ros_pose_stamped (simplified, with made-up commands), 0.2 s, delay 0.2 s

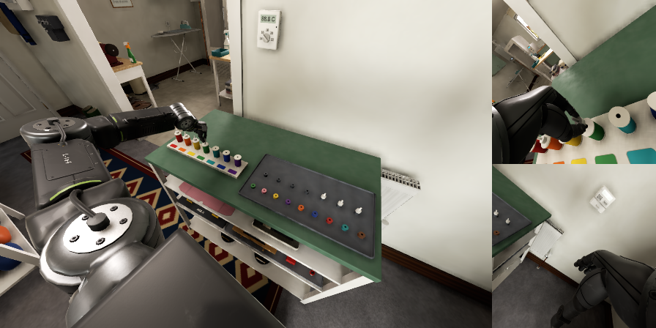R 375 -427 283, 0 0 -100, 100 0 0, 81, tips 13 -10 103, 18 89 104, 3 90 105, -11 90 102, -24 88 86. L 479 577 97, 4 2 -100, -89 -46 -5, 4, tips 14 -27 105, 13 -50 106, 6 -38 52, -9 -36 47, -18 -35 43. Base. Head 38 46. Camera 116 50 559, 55 43 -72, 61 -79 0
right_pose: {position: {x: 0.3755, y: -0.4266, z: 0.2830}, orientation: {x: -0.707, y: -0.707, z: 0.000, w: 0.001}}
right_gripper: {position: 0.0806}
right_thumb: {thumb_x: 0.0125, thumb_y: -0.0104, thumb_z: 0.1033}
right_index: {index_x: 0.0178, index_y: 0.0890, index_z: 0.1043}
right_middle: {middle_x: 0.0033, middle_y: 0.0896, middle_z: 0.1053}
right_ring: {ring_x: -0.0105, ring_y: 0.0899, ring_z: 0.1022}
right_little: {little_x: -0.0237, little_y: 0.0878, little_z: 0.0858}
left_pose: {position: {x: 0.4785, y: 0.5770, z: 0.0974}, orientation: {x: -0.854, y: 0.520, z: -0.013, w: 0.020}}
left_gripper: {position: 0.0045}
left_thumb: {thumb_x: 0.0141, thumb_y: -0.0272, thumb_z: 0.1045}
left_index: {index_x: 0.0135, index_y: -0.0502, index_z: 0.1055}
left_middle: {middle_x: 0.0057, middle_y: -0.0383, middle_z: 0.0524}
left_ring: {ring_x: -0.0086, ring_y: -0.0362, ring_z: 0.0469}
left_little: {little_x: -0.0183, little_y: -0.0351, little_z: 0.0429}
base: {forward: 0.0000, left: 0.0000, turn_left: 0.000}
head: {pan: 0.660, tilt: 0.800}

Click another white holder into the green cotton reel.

right_pose: {position: {x: 0.3755, y: -0.4264, z: 0.2831}, orientation: {x: -0.707, y: -0.707, z: 0.000, w: 0.001}}
left_pose: {position: {x: 0.4774, y: 0.5770, z: 0.0871}, orientation: {x: -0.854, y: 0.520, z: -0.013, w: 0.019}}
left_gripper: {position: 0.0000}
left_thumb: {thumb_x: 0.0150, thumb_y: -0.0391, thumb_z: 0.1010}
left_index: {index_x: 0.0149, index_y: -0.0390, index_z: 0.1018}
left_middle: {middle_x: 0.0057, middle_y: -0.0378, middle_z: 0.0531}
left_ring: {ring_x: -0.0089, ring_y: -0.0356, ring_z: 0.0466}
left_little: {little_x: -0.0179, little_y: -0.0351, little_z: 0.0428}
base: {forward: 0.0000, left: 0.0001, turn_left: 0.000}
head: {pan: 0.658, tilt: 0.800}
